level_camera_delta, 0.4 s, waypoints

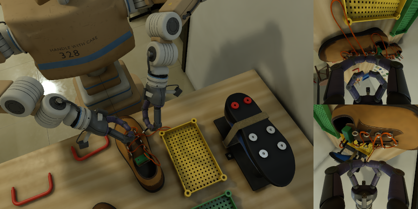R -111 640 255, 73 69 2, -44 44 78, 12, tips 0 -15 130, 0 14 131. L -61 655 273, -21 79 -58, 44 -45 -78, 0, tips 0 8 130, 0 -8 131. Base. Camera 794, -5 88 48, 100 5 0

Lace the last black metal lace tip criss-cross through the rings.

R512526492500500500501t500499500i500500500 L499516491487512522501t500487491i500520485
